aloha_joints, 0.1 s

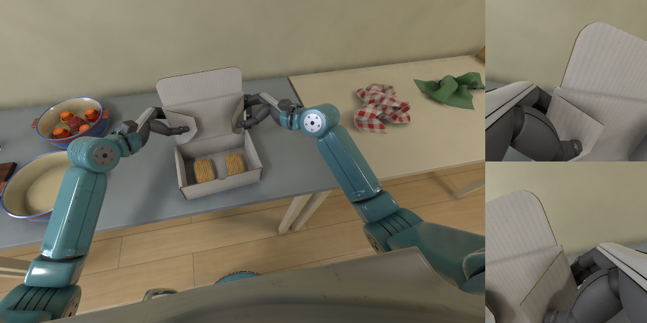R joints 23 18 -17 103 47 -51 48, 548 -76 163, 11 86 -50, 99 -13 0, 40, tips 15 19 124, 21 73 125, 4 74 125. L joints 21 17 -16 106 43 -51 51, 543 78 163, 15 -85 -50, -99 -17 0, 14, tips 15 -33 123, 21 -61 124, 4 -61 124. Torso joints 329. Base. Camera 130 -12 572, 54 -10 -83, -17 -98 0
[0.372, 0.302, -0.286, 1.854, 0.745, -0.888, 0.886, 0.14, 0.015, -0.033, 0.123, 0.021, -0.061, 0.124, 0.004, -0.061, 0.124, 0.409, 0.317, -0.300, 1.806, 0.820, -0.886, 0.831, 0.41, 0.015, 0.019, 0.124, 0.021, 0.073, 0.125, 0.004, 0.074, 0.125, 0.329, 0.000, 0.000, 0.000]

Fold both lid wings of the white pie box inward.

[0.337, 0.349, -0.236, 1.900, 0.767, -0.898, 0.902, 0.31, 0.016, -0.021, 0.123, 0.021, -0.073, 0.124, 0.004, -0.073, 0.124, 0.383, 0.365, -0.255, 1.840, 0.854, -0.894, 0.837, 0.45, 0.016, 0.016, 0.124, 0.021, 0.075, 0.125, 0.004, 0.075, 0.125, 0.329, 0.000, 0.000, 0.000]
